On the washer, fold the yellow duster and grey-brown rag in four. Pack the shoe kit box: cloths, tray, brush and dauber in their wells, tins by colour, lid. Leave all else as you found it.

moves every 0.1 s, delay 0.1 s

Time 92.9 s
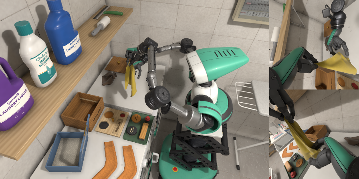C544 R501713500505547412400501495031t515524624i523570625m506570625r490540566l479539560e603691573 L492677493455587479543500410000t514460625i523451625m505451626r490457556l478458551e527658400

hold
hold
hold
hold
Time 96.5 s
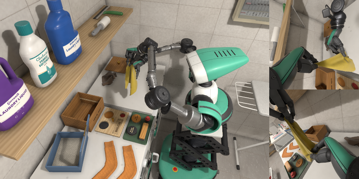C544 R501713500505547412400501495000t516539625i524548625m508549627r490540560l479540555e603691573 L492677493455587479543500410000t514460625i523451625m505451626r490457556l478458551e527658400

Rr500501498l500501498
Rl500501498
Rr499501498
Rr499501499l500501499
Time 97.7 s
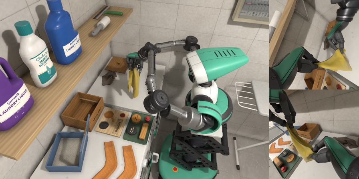C544 R507710510499569427400504505000t516539625i524548625m508549627r490543556l478541551e612686573 L496684490473595486564507424000t514460625i523451625m505451626r490457556l478458551e525660394

R515486520526510497500 L511526493517476485500
R513486518526510496500 L511526494517476485500
R512485515525509496500e498480495 L511525495517478486500
R510487512522507497500 L510521496514482488500
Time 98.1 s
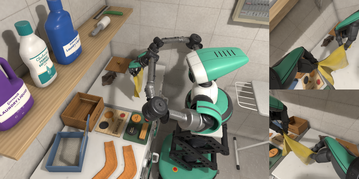C544 R514706520494590456402503520000t516539625i524548625m508549626r490543556l478541551e616681573 L502695487495600505587506451000t514460625i523451625m505451626r490457556l478458551e523665388

R508491508517505498500 L507516496510486491500
R505495505510503499500 L504508498505491494500
L502504500502496497500
hold
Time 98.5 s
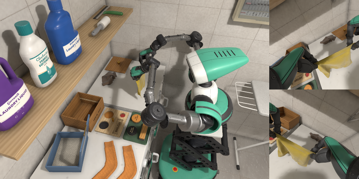C544 R517702524494597479404500529000t516539625i524548625m508548626r490543556l478541551e615676571 L505702486506598520596500471000t514460625i523451625m505451626r490457556l478458551e521669384

R500500500501500499500
L500499499
hold
hold
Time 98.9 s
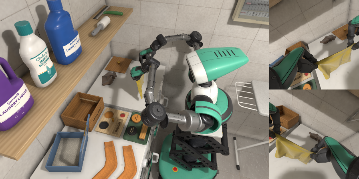C544 R517702524495598480404501529000t516539625i524548625m508548626r490543556l478541551e614675571 L505702487507598520596500471000t514460625i523451625m505451626r490457556l478458551e521669384

hold
hold
hold
hold
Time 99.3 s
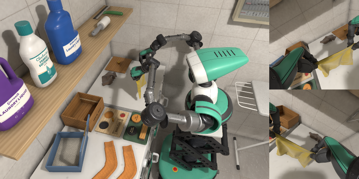C544 R517702524495598480404501529000t516539625i524548625m508548626r490543556l478541551e614675571 L505702486506598520596500471000t514460625i523451625m505451626r490457556l478458551e521669384

hold
hold
hold
hold
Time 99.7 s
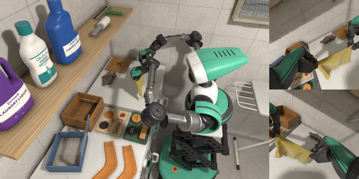C544 R517702524495598480404501529000t516539625i524548625m508548626r490543556l478541551e614675571 L505702486506598520596500471000t514460625i523451625m505451626r490457556l478458551e521669384

hold
hold
hold
hold
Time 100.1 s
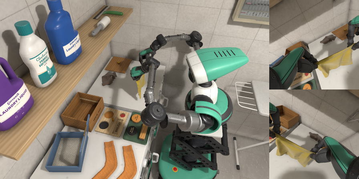C544 R517702524495598480404501529000t516539625i524548625m508548626r490543556l478541551e614675571 L505702486506598520596500471000t514460625i523451625m505451626r490457556l478458551e521669384

hold
hold
hold
hold
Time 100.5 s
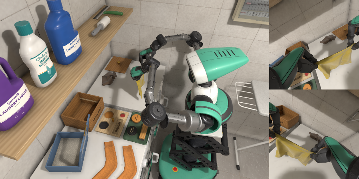C544 R517702524495598480404501529000t516539625i524548625m508548626r490543556l478541551e614675571 L505702486506598520596500471000t514460625i523451625m505451626r490457556l478458551e521669384

hold
hold
hold
hold
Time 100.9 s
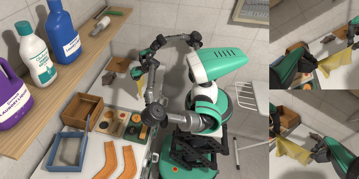C544 R517702524495598480404501529000t516539625i524548625m508548626r490543556l478541551e614675571 L505702486506598520596500471000t514460625i523451625m505451626r490457556l478458551e521669384

hold
hold
hold
hold
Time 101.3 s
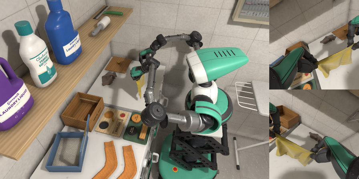C544 R517702524495598480404501529000t516539625i524548625m508548626r490543556l478541551e614675571 L505702486506598520596500471000t514460625i523451625m505451626r490457556l478458551e521669384

hold
hold
hold
hold
hold
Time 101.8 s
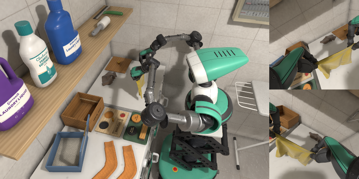C544 R517702524495598480404501529000t516539625i524548625m508548626r490543556l478541551e614675571 L505702486506598520596500471000t514460625i523451625m505451626r490457556l478458551e521669384

hold
hold
hold
hold
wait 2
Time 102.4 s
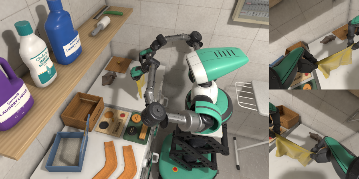C544 R517702524495598480404501529000t516539625i524548625m508548626r490543556l478541551e614675571 L505702486506598520596500471000t514460625i523451625m505451626r490457556l478458551e521669384

hold
hold
hold
hold
R500506500 L499506500e500500499
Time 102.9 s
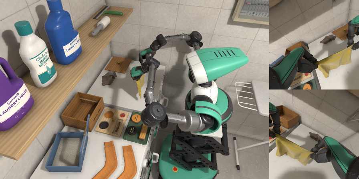C544 R517702524495598480404501529000t516539625i524548625m508548626r490543556l478541551e614675571 L505702486506598520596500471000t514460625i523451625m505451626r490457556l478458551e521669384

R498514501 L498514500e499503498
R495525502 L495525501e497508498
R491534503 L490534503e495513498
R483536505 L482536505
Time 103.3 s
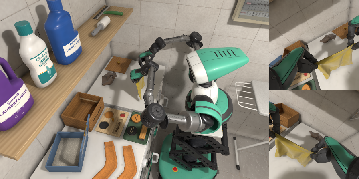C544 R516709525495598480404501529000t516539625i524548625m508548626r490543556l478541551e614677571 L504709487506598520596500471000t514460625i523451625m505451626r490457556l478458551e521671384

R475534508 L475534507
R466527510 L467528509
R461522511e473495494 L461522511
R459518512e470495492 L458518512
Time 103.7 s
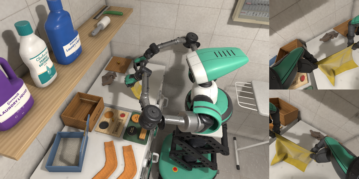C544 R505722528495598480404501529000t516539625i524548625m508548626r490543556l478541551e609679571 L494721490507598520596499471000t514460625i523451625m505451626r490457556l478458551e518677386

R459518513e470496491 L458518512
R461522512 L461523511
R463526511 L463527510
R464530511 L464531509
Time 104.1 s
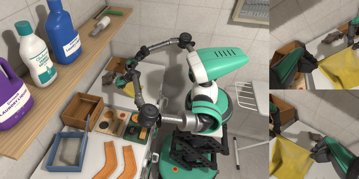C544 R489731533495598480404501529000t516539625i524548625m508548626r490543556l478541551e596677568 L478730495507598520596499471000t514460625i523451625m505451626r490457556l478458551e516682392

R466530510 L465530509
R473525508 L473525507
R483517505 L483517505e500506510
R496505502e497499498 L496506501e500500502
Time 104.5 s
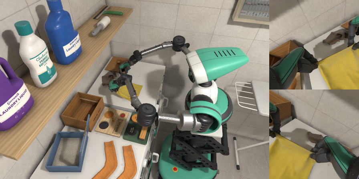C544 R477742536495598480404502528000t516539625i524548625m508548626r490543556l478541551e585681564 L466741498507598520596499471000t514460625i523451625m505451626r490457556l478458551e515690399

R507496498 L506496498
R509492497 L509493497
R507495498 L506494498
L503498499
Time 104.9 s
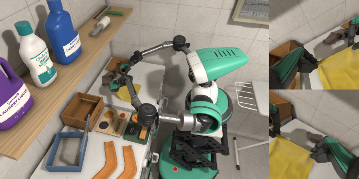C544 R479741536494598480404500529000t516539625i524548625m508548626r490543556l478541551e585681564 L467741498506598520596500471000t514460625i523451625m505451626r490457556l478458551e515689399

hold
hold
hold
hold
hold
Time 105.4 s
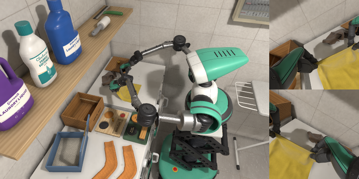C544 R479741536494598480404500529000t516539625i524548625m508548626r490543556l478541551e586681564 L467741498506598520596500471000t514460625i523451625m505451626r490457556l478458551e515689399

R505500499501500502500 L505501498501500502500
R511501498501500505500 L512502496502500505500
R522502495503500510500 L522503493503499510500
R530504492504500514500 L531503491504499514500
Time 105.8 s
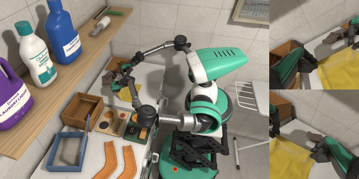C544 R481742535490598481404496529000t516539625i524548625m508548626r490543556l478541551e588681565 L470741497502598522596504471000t514460625i523451625m505451626r490457556l478458551e515689397

R536508490505500517500 L537506489504500517500
R536510489505500518500 L539510489505500518500e501503482
R536514490505500519500 L539515489505500519500e500508487
R534517490505500519500 L537517490505500519500e499513493
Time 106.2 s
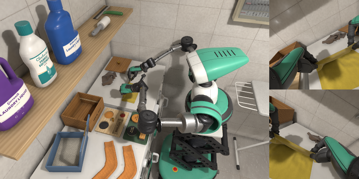C544 R494745531468594488408472528000t516539625i524548625m508548626r490543556l478541551e603687572 L484744493479594528592529473000t514460625i523451625m505451626r490457556l478458551e515689388

R532519491505499517500 L533518491505500517500e499517499
R527519492505499515500 L529518492505500515500e499517504
R522519494504500512500 L524519493503500512500
R518519495503500509500 L519519494502500509500
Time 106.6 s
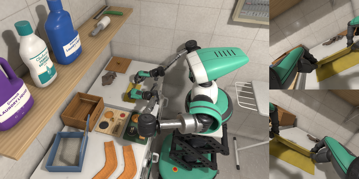C544 R505751528447584494417450525000t516539625i524548625m508548626r490543556l478541551e615696575 L496750489459584535583551476000t514460625i523451625m505451626r490457556l478458551e515695387

R513516497502500506500 L513516496501500506500
R510513498501500505500 L511513497501500505500
R506507499 L507508498501500503500
R503504499
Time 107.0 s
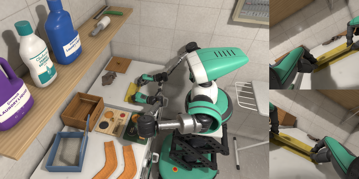C544 R510757527440580496422442524000t516539625i524548625m508548626r490543556l478541551e618701575 L501756488452579537578558477000t514460625i523451625m505451626r490457556l478458551e515701390

hold
L500500500
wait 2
R501499500
Rt500516494i498496498m498495496 Lt502486495i499505498m501506496r500500501
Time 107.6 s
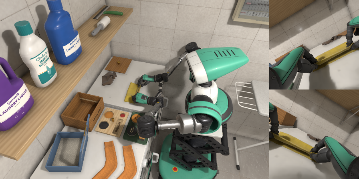C544 R510758527440580496422442524000t516539625i524548625m508548626r490543556l478541551e619701575 L502757488451579537578558477000t514460625i523451625m505451626r490457556l478458551e515702390

Rt500503498i501509502m500506499r500499502l500499501 Lt502499498i501492502m502495499r500501502l501502503
Rt499488499i501518502m500518500r500498507l501498506 Lt501513500i501483502m501481500r500501505l501502506
Rt499483499i501519500m501524500r500498506l501498507 Lt500518499i500478500m500481499r500502506l501502507
Rt499482500i500519498m499520500 Lt500518500i500482498m500482500r500501504
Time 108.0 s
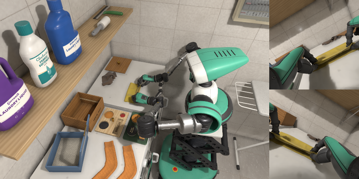C544 R511757527440580496422442524001t516538624i524554627m508554625r490541558l478540553e619701575 L502757488451579537578558477001t515461624i524445627m506445625r490458558l478460554e515702390

Ri500511498m498510499r500500502l500500504 Lt500510500m500492500l500501503
Rt500490501m498502500r500500502l500500502 Lr500500502
R500501500500500500500t500490501r500500502 L500500500t500504500i500499500
Rt499489501r500500502 Lr500500502
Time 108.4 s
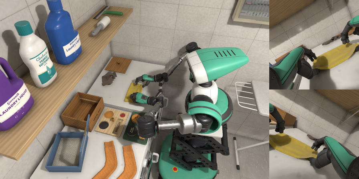C544 R511757527439579496422442524031t515527623i524572625m506573625r490541564l479539559e619701575 L502757488451579537578559477033t515476624i524428625m506428625r490459563l478461559e515702390

Rt499489501r500500502 Lt500505501r500500502
Rt499489501
Rt499489502 Lt500505501r500501501
Rt499489502 L500500500
Rt499488502
R501501500500499499500 L501499500t500506501
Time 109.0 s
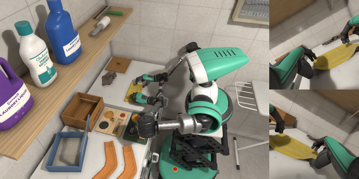C544 R510756527439579496423441524033t516524624i524572625m506572625r490540566l479539560e619701575 L502756488451579537578558477034t515477624i524428625m506428626r490460566l478461559e515702390

R503500500500497499500 L502497499
R505497500500493498500t498488501 L504494497499500499500
R508493501501489497500 L506490496498500498500t499504500e500491496
R509489502501485496500 L507486495498500497500t499500500e500487496
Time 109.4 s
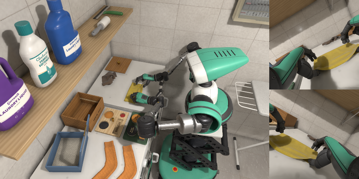C544 R511756527440580494421442520037t516520625i524572625m506572625r490540566l479539560e622701575 L503756487452580537578558477038t515481625i524428625m506428626r490460566l478461559e515701389

R509487503501483496500 L507484496497500496500t500497499
R506487503501484496500t500506500 L504484497496500495500t500496499
R501488501502486496500t501509499 L499484499495501494500
R498490500502488495500t501509499 L495484500495501493500
